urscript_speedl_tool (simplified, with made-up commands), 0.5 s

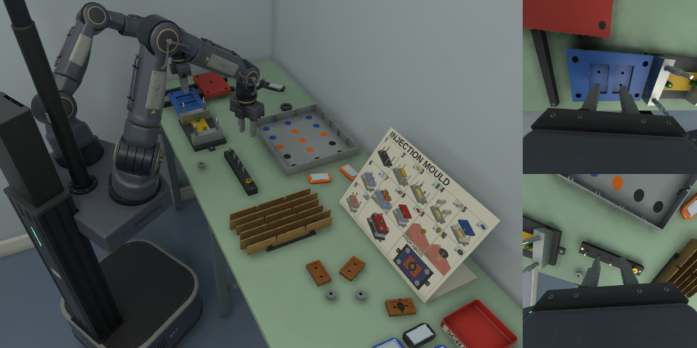R -49 902 1214, 0 100 0, 80 0 -60, 36. L -320 965 1590, 4 99 -11, 42 -12 -90, 36. Base. Camera 1058, 0 67 74, 100 0 0

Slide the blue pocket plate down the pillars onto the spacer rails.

right: speedl(in_tool([0.000, 0.000, 0.000, 0.00, 0.00, 0.00]), a=5)
right: rq_move(172)
left: speedl(in_tool([-0.001, 0.007, 0.038, 0.19, 0.00, 0.00]), a=5)
left: rq_move(172)
set_base([0.000, 0.000, 0.000])
